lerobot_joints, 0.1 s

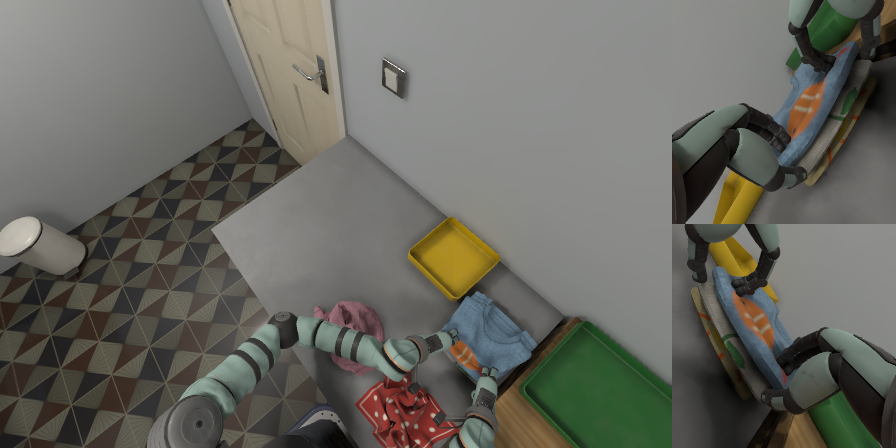R joints 57 40 -58 99 30 -66 74, 601 -81 55, 37 0 -93, 87 35 34, 31, tips 13 18 104, 19 63 105, 3 60 105. L joints 51 28 -47 96 27 -73 65, 601 49 55, 36 0 -93, -88 34 -34, 31, tips 12 -17 104, 17 -62 104, 3 -59 105. Torso joints 223. Base. Camera 374 69 983, 23 42 -88, 77 -63 -11
{"right_j1.pos": 57.2, "right_j2.pos": 40.4, "right_j3.pos": -58.1, "right_j4.pos": 98.9, "right_j5.pos": 30.1, "right_j6.pos": -66.5, "right_j7.pos": 74.2, "right_grip.pos": 38, "right_thumb_x.pos": 12.9, "right_thumb_y.pos": 18.0, "right_thumb_z.pos": 104.1, "right_index_x.pos": 18.6, "right_index_y.pos": 62.6, "right_index_z.pos": 105.0, "right_middle_x.pos": 3.4, "right_middle_y.pos": 60.2, "right_middle_z.pos": 104.9, "left_j1.pos": 50.7, "left_j2.pos": 28.5, "left_j3.pos": -46.5, "left_j4.pos": 95.9, "left_j5.pos": 27.1, "left_j6.pos": -72.5, "left_j7.pos": 64.6, "left_grip.pos": 38, "left_thumb_x.pos": 12.0, "left_thumb_y.pos": -16.8, "left_thumb_z.pos": 104.0, "left_index_x.pos": 16.5, "left_index_y.pos": -62.2, "left_index_z.pos": 104.4, "left_middle_x.pos": 3.4, "left_middle_y.pos": -58.6, "left_middle_z.pos": 105.2, "t1.pos": 223.4, "forward.pos": 0.0, "left.pos": 0.0, "turn_left.pos": 0.0}

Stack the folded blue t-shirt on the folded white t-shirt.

{"right_j1.pos": 57.8, "right_j2.pos": 40.4, "right_j3.pos": -58.1, "right_j4.pos": 98.6, "right_j5.pos": 32.4, "right_j6.pos": -66.9, "right_j7.pos": 73.6, "right_grip.pos": 50, "right_thumb_x.pos": 12.8, "right_thumb_y.pos": 15.0, "right_thumb_z.pos": 104.2, "right_index_x.pos": 18.7, "right_index_y.pos": 67.7, "right_index_z.pos": 105.0, "right_middle_x.pos": 3.5, "right_middle_y.pos": 67.2, "right_middle_z.pos": 105.0, "left_j1.pos": 51.0, "left_j2.pos": 28.4, "left_j3.pos": -46.3, "left_j4.pos": 95.8, "left_j5.pos": 29.2, "left_j6.pos": -73.6, "left_j7.pos": 64.3, "left_grip.pos": 47, "left_thumb_x.pos": 13.1, "left_thumb_y.pos": -14.9, "left_thumb_z.pos": 104.5, "left_index_x.pos": 17.5, "left_index_y.pos": -64.7, "left_index_z.pos": 105.4, "left_middle_x.pos": 3.4, "left_middle_y.pos": -66.6, "left_middle_z.pos": 105.1, "t1.pos": 223.5, "forward.pos": 0.0, "left.pos": 0.1, "turn_left.pos": 0.0}
